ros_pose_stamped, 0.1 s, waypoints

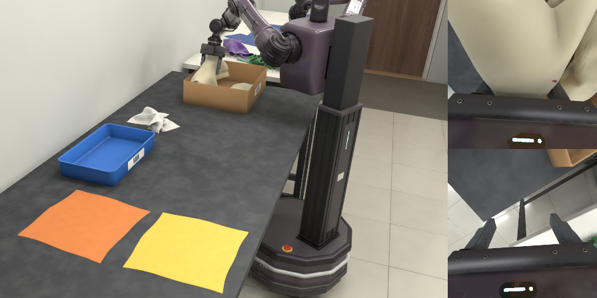R 330 -241 172, 0 0 -100, 100 2 0, 90. L 555 98 102, -14 32 -94, -89 -45 -2, 67. Base. Camera -1063 1704 845, 61 -65 -45, -71 -70 6
right_pose: {position: {x: 0.3296, y: -0.2407, z: 0.1719}, orientation: {x: -0.701, y: -0.713, z: 0.000, w: 0.001}}
right_gripper: {position: 0.0903}
left_pose: {position: {x: 0.5548, y: 0.0979, z: 0.1025}, orientation: {x: -0.839, y: 0.516, z: 0.143, w: 0.100}}
left_gripper: {position: 0.0667}
base: {forward: 0.0000, left: 0.0000, turn_left: 0.000}

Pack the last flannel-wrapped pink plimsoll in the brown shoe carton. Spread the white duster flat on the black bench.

right_pose: {position: {x: 0.3299, y: -0.2401, z: 0.1719}, orientation: {x: -0.701, y: -0.713, z: -0.002, w: 0.001}}
left_pose: {position: {x: 0.5406, y: 0.0909, z: 0.0725}, orientation: {x: -0.829, y: 0.531, z: 0.138, w: 0.107}}
left_gripper: {position: 0.0571}
base: {forward: 0.0000, left: 0.0000, turn_left: -0.001}
